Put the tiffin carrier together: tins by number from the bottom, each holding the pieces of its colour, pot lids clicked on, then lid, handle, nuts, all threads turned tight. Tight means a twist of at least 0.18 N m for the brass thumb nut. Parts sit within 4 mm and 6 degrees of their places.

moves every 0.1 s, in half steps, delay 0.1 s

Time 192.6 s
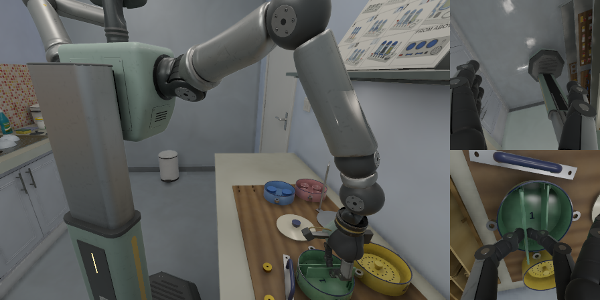C520 R567615345500599510500490599000t500492644i523600632m500508646r477600631e527477348 L364515546501600500594500466126t500576645i523426647m500426647r477426647e317437485

R498522499
R498524499
R498526499
R498526499
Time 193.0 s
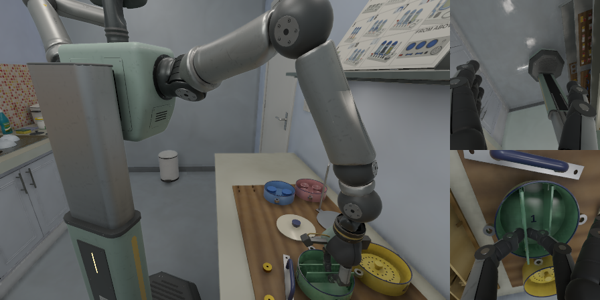C520 R567620345500599510500490599000t500492644i523600632m500508646r477600631e529481348 L364515546501600500594500466126t500576645i523426647m500426647r477426647e317437485

R498522499
R497516501
R498508499
hold
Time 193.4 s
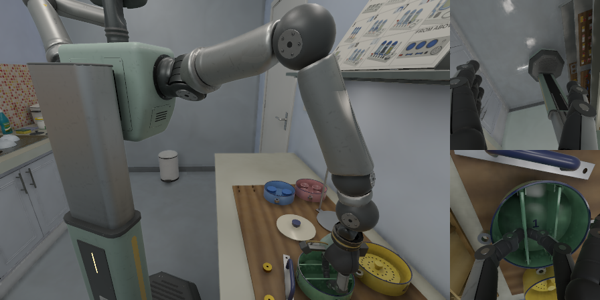C520 R567625345500599510500490599000t500492644i523600632m500508646r477600631e530486348 L364515546501600500594500466126t500576645i523426647m500426647r477426647e317437485

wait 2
R498498499t500506498m500490496r500502498
Rt500502499i500501500m500497499r500501499
Rt500499500m500501500r500499500
Rr500499501
